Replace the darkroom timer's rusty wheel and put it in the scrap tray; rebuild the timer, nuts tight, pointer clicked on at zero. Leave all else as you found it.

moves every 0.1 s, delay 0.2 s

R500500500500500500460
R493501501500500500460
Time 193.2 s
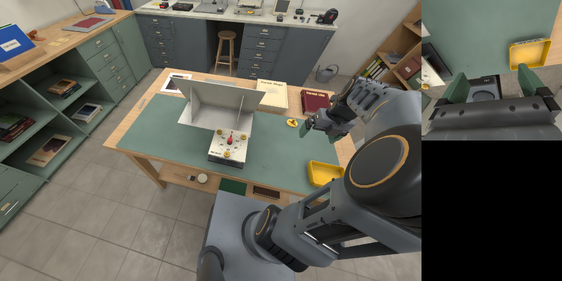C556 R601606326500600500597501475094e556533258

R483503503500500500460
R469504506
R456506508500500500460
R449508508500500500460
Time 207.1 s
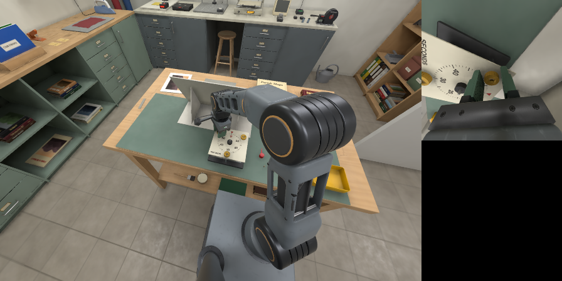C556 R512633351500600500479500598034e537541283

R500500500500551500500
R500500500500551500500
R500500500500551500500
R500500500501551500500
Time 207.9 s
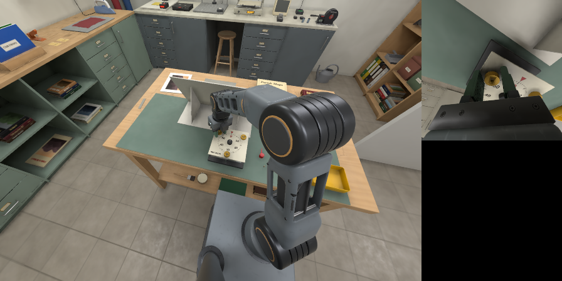C555 R512634351500600500597500526034e537541283

R500500499500551500500
R500500500500551500500
R501500500501552500500
R500500500501551500500
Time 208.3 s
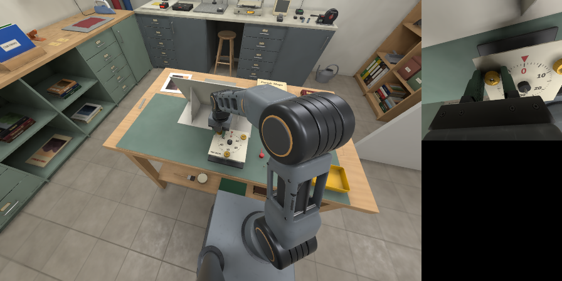C556 R512634351500600500588500453034e537541283

R500499500500551500500
R500499500500552501500
R500500500500552501500
R500500500500551500500
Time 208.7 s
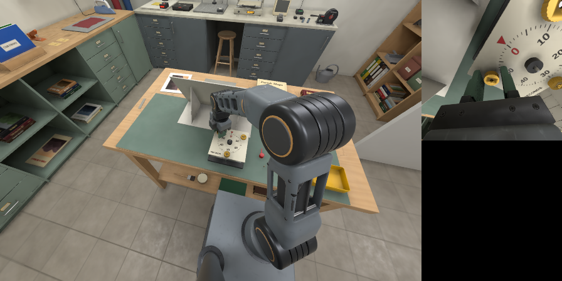C555 R512634351500600500540500408034e537541283

R500500500500549500486
R500500500500538500500
R500500500500525500500
R500500500500512500500
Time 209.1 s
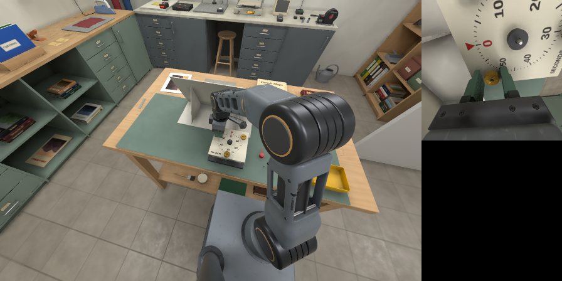C556 R512634351500600500460500408034e537541283

R500500500500500500500
R500500500500479500500
R500500500500458500500
R500500500500448500500
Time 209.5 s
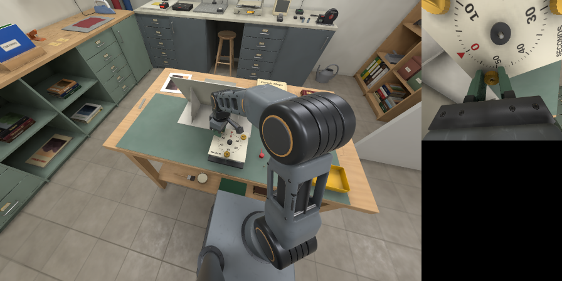C556 R512633351500600500451500413026e537541283

R500500500500447500500
R500500500500448500500
R500500500500447500500
R500500500500446500500
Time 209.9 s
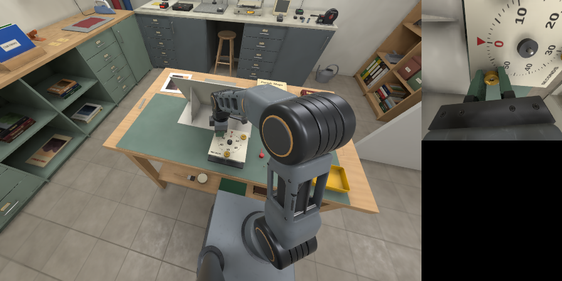C555 R512633351500600500522500403026e537541283

R500500500500446500500
R500500500500447500500
R500500500500447499500
R500500500500447499500
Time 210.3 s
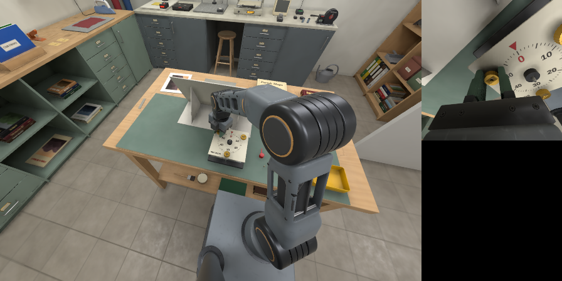C555 R512633351500600500585500447026e537541283

R500500500500447500500
R500500500500447500500
R500500500500447500500
R500500500500447499500
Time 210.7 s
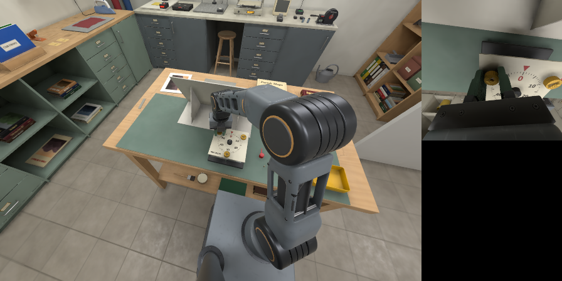C556 R512633351500600500599500513026e537541283

R500500500500447499500
R500500500500447499500
R499500500500447500500
R499500500500447500500
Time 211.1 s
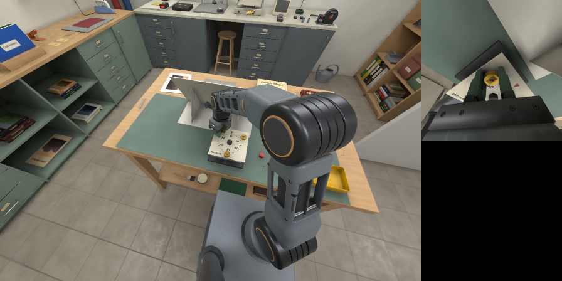C556 R512633351500600500554500584026e537541283

R499500500500447499500
R499500500500447499500
R499500500500450500500
R499500500500468500500
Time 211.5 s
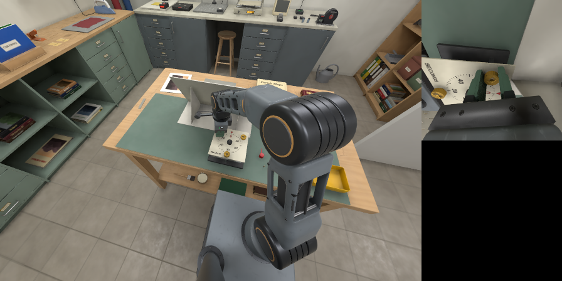C556 R512633351500600500479500598026e537541283

hold
hold
hold
R500500500500500500510
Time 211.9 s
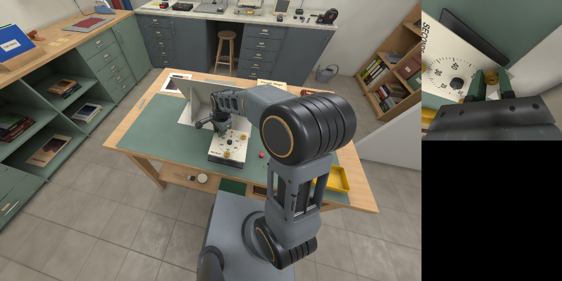C556 R512633351500600500443500582026e537541283

R500500500500500500508
hold
hold
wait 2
R500500500
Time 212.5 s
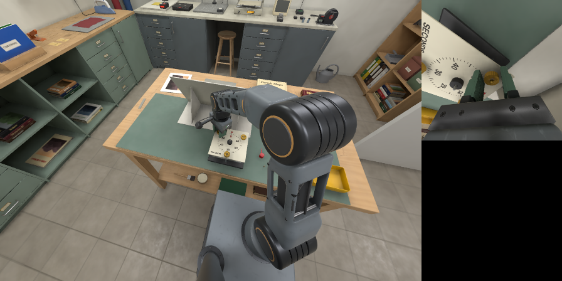C556 R512633351500600500444500583034e537541283

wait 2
R500500500500521500500
R500500500500542500500
R500500500500551501500
R500500500500551501500
R500500500500551500500
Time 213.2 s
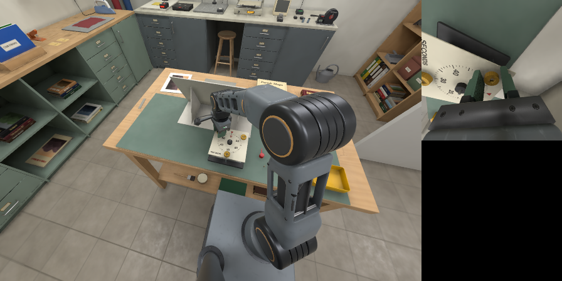C556 R512633351500600500479500598034e537541283

R500500500500552500500
R500500500500551500500
R501500500500551500500
R500500500500551500500
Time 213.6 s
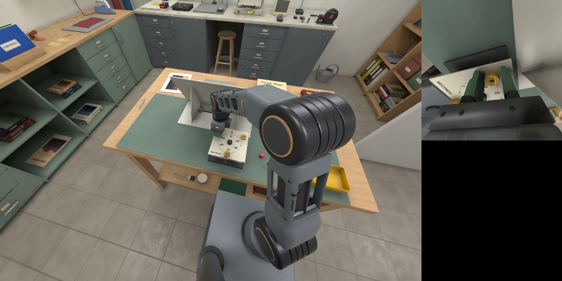C556 R512633351500600500553500585034e537541283

R500500500500552500500
R500499500500551500500
R500500500500551500500
R500500500501552500500
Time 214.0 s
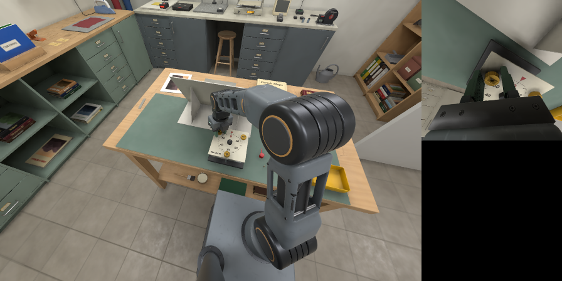C556 R512633351500600500597500526034e537541283

R500500500501551500500
R500499499500551501500
R500500500500552501500
R500500500500552500500
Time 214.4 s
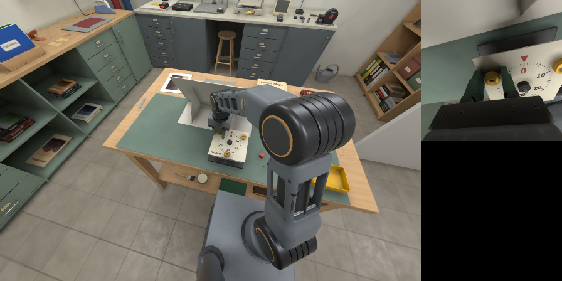C555 R511633351500600500588500453034e537541283

R500500500500551500500
R500500500500551500500
R501500500501551500500
R500500500501551500500
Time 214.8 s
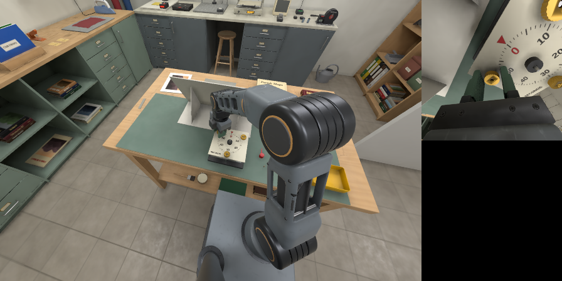C556 R512633351500600500531500405034e537541283

R500500500500549500487
R500500500500538500500
R500500500500525500500
R500499500500512500500
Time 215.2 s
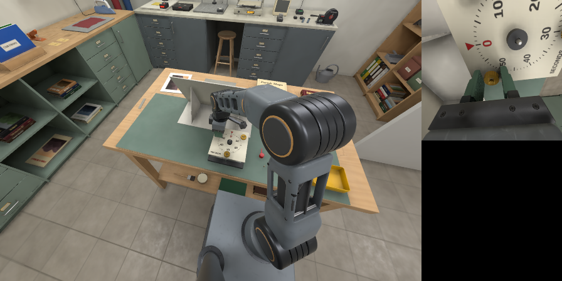C556 R512633351500600500460500408034e537541283

R500500500500501500500
R500500500500479500500
R500500500500458500500
R500499500500448500500
